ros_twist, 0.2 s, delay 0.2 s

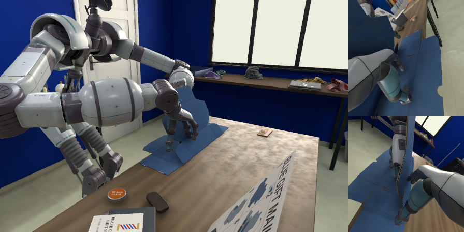R 644 -234 68, 1 2 -100, 41 91 2, 119, tips 21 -14 152, 30 131 153, 6 130 154. L 615 -97 9, 16 0 -99, -29 96 -5, 33, tips 21 -22 137, 23 -96 141, 9 -55 93. Base. Camera 853 -1024 461, -27 90 -33, 96 29 1

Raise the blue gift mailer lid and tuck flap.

right_twist: {linear: {x: 0.035, y: -0.016, z: 0.030}, angular: {x: -0.01, y: 0.07, z: 0.02}}
right_gripper: {position: 0.119}
right_thumb: {thumb_x: 0.000, thumb_y: 0.000, thumb_z: 0.000}
right_index: {index_x: 0.000, index_y: 0.000, index_z: 0.000}
right_middle: {middle_x: 0.000, middle_y: 0.000, middle_z: 0.000}
left_twist: {linear: {x: 0.000, y: 0.000, z: 0.000}, angular: {x: 0.00, y: 0.00, z: 0.00}}
left_gripper: {position: 0.040}
left_thumb: {thumb_x: 0.001, thumb_y: 0.005, thumb_z: 0.001}
left_index: {index_x: 0.000, index_y: 0.000, index_z: 0.000}
left_middle: {middle_x: 0.000, middle_y: 0.000, middle_z: 0.000}
cmd_vel: {linear: {x: 0.000, y: 0.000}, angular: {z: 0.00}}
